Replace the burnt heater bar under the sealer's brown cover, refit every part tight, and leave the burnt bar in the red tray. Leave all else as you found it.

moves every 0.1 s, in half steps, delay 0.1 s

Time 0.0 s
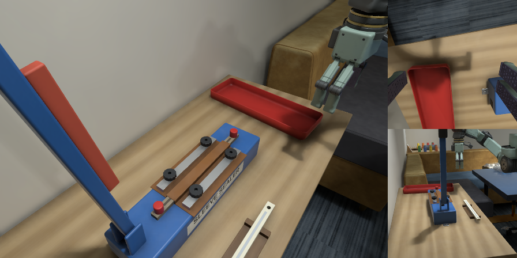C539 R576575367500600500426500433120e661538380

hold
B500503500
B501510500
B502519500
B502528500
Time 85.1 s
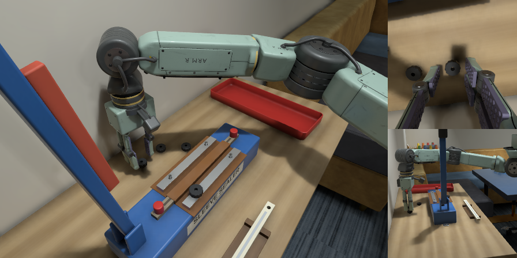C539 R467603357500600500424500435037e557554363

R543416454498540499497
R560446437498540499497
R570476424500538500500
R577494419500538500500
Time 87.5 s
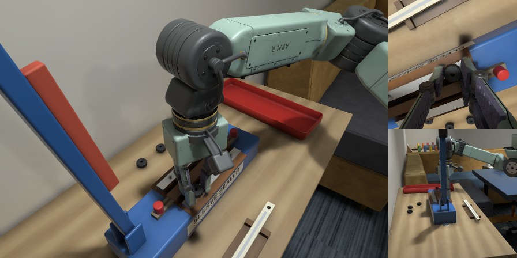C539 R500592323500600500416500446024e575546371

R500502500501398503500e502502501
R500502500500398500500e503494499
R500502500500396500500
R500502500500396500500
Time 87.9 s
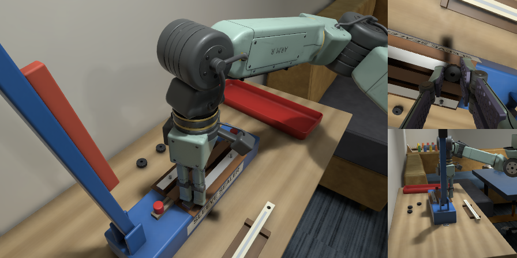C539 R500592323500600500475500403024e575548371

R500502500500406500510
R500502500500438500509
hold
R500500500500496500500
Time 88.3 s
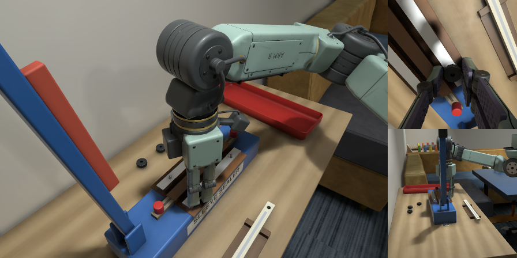C539 R500592323500600500537500407032e573553372

hold
hold
R500498500500546500500
R500498500500592500500
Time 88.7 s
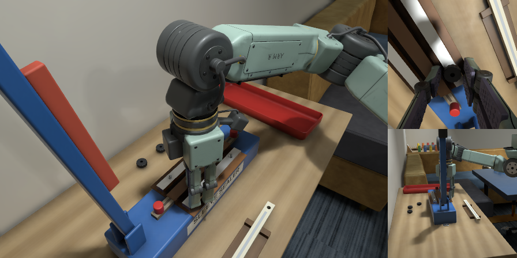C539 R500592323500600500539500408033e573553372

R500500500500610500500
R500500500500612500500
R500500500500614500500
R500500500498612499500e512462492
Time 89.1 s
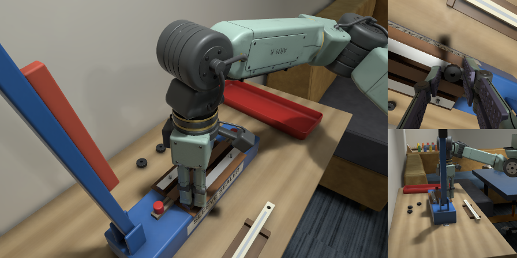C539 R500592323500600500466500406033e575547371

R500500500498612499500
R500500500500612500500
R500500500500610500500e503490497
R500500500500614500500
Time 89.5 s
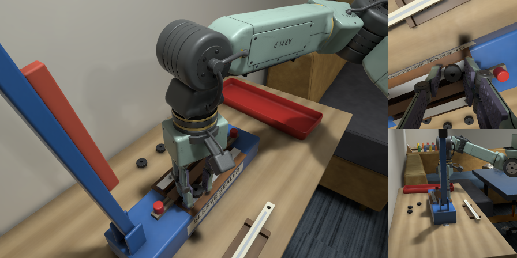C539 R500592323500600500408500460033e577539369

R500500500500612500500e499506502
R500498500500612500500
R500500500500610500500e499504502
R499500502500614500500e499504502
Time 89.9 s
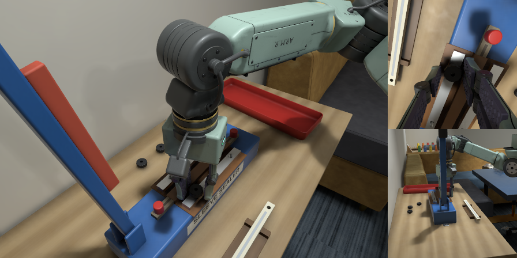C539 R500592323500600500409500541033e577539369

R500502500500614500500e502500501
R500500500500612500500e502500501
R500500500500612500500e502500501
R500500500500610500500e499506502
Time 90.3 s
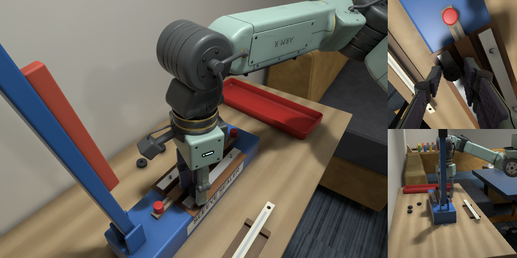C539 R500592323500600500469500595033e577539369

R500500500500612500500
R500500500500612500500e500500500
R500500500500614500500e500500500
R498500499498612499500e498510504
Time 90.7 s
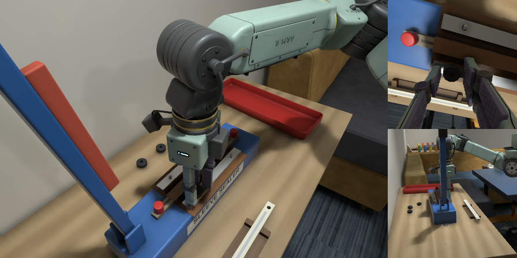C539 R500592323500600500548500588033e578538369

R500500500500610500500e500500500
R500500500500612500500e500500500
R500500500500612500500e500498500
R500500500500610500500
